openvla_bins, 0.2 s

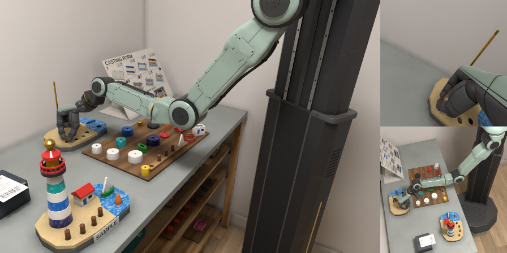R -474 37 1201, -22 93 29, -88 -32 35, 3, tips 20 40 149, 22 69 150, 8 54 76, -14 52 67. Base. Camera 634, 6 -90 -43

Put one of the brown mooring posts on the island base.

128 128 128 128 128 128 7 128 128 128 128 129 128 128 128 128 128 128 128 128 128 128
